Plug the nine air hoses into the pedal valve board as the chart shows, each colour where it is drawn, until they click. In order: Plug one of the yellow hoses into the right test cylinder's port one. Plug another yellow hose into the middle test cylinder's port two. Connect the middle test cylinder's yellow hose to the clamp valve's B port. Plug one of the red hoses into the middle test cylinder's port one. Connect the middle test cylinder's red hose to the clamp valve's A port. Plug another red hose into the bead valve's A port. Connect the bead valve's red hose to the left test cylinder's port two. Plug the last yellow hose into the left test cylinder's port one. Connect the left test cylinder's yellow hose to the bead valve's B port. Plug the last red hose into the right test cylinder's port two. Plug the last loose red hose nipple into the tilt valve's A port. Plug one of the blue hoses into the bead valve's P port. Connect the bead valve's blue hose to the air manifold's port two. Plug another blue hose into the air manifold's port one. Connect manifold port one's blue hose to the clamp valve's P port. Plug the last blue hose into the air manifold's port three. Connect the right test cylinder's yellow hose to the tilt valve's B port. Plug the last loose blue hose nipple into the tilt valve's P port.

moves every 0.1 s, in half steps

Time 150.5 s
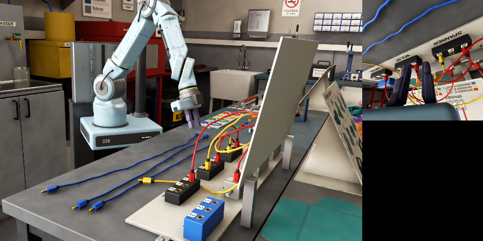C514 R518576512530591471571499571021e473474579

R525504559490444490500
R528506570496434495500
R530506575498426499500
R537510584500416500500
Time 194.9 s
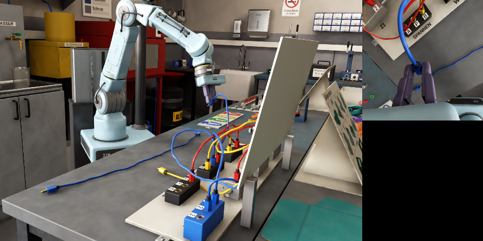C514 R529558528522592468417500444015e452480582

R529446450461478472500
R536456447463478468500
R541468449464476469500
R539482457471480473500
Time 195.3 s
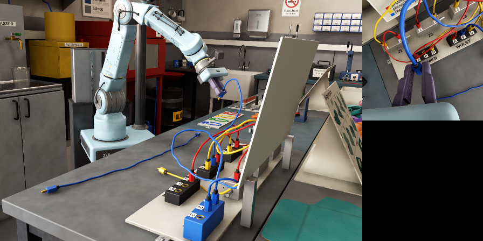C514 R538547516550570449429499429015e449479583

R531494471481488481500
R526500478484490482500
R526500478484488482500
R526506478486488483500
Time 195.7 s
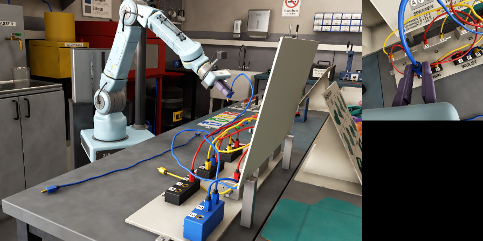C514 R543547511563557447436500424015e454480584

R524514481488490484500e553516520
R524516481488490484500e553518515
R520516479486490483500
R521520482488490484500
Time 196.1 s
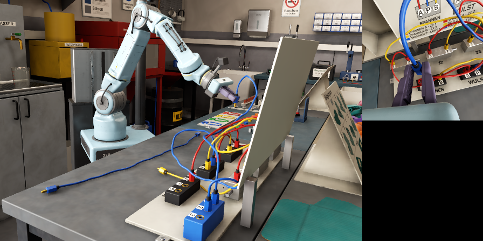C514 R548551507573544448442500419015e465484587

R521556482492494489500
R519598481
R513624489
R502622496
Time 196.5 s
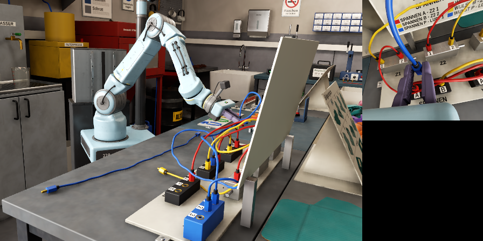C514 R552568504575540448443500418015e480494583

R492604502
R490572506
R491542509499500502500
hold
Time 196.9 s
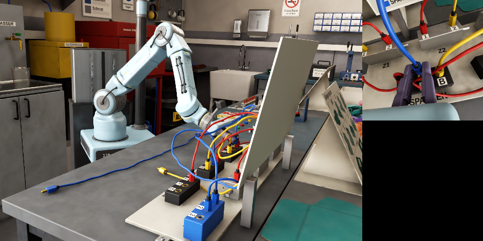C514 R549585505575540447443499418015e489502580

hold
hold
hold
hold
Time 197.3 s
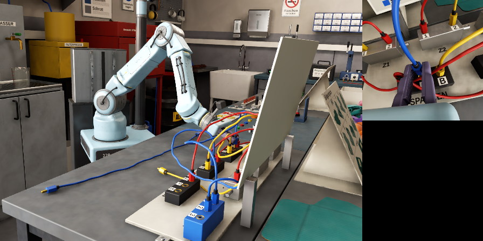C514 R550585505575540448443499418015e489502580

hold
hold
hold
hold
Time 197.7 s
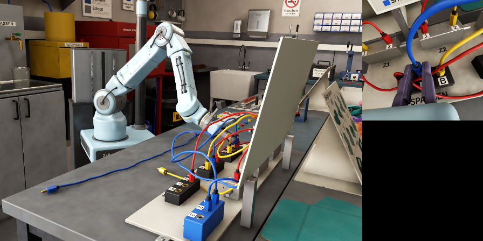C514 R550585505575540448443500418015e489502580

hold
hold
hold
hold
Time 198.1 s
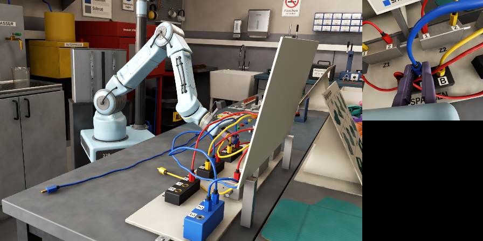C514 R550585505575540448443500418015e489502580

hold
hold
hold
hold
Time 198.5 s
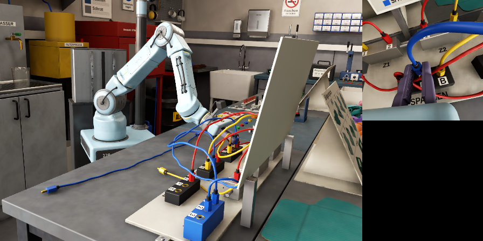C514 R550585505575540448443500418015e489502580

hold
hold
hold
hold
R496504503499500497500
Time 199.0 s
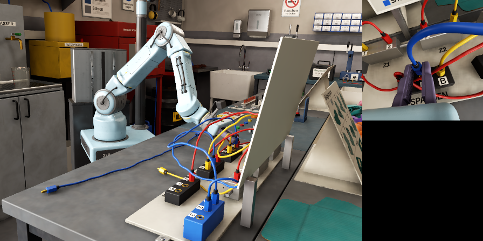C514 R550585505575540448443500418015e489502580

R495506504
R496510503501500498500
R499510502
R500514500
